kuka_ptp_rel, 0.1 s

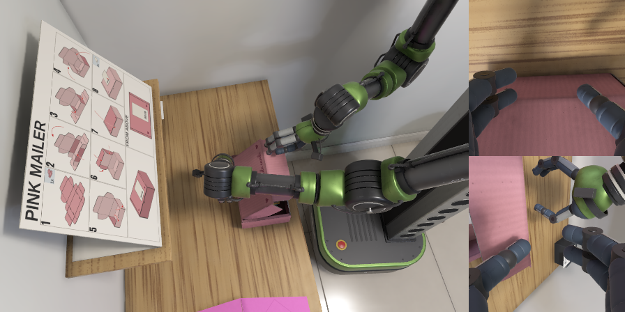R joints -40 -1 119 -10 -109 27, 486 16 1058, 79 9 -61, 59 14 79, 32, tips 0 -25 145, 12 23 147, -12 24 147. L joints -9 30 60 40 -86 95, 634 65 926, -1 0 -100, -4 -100 0, 60, tips 0 39 145, 12 -38 146, -12 -37 146. Torso joints 753. Base. Camera 571 461 1966, 3 -43 -90, -100 4 -5

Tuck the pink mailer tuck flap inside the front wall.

R: PTP_REL {A1 -0.08, A2 0.17, A3 -0.13, A4 -0.02, A5 -0.04, A6 0.06}
R: GRIP(32.1)
L: GRIP(60.4)
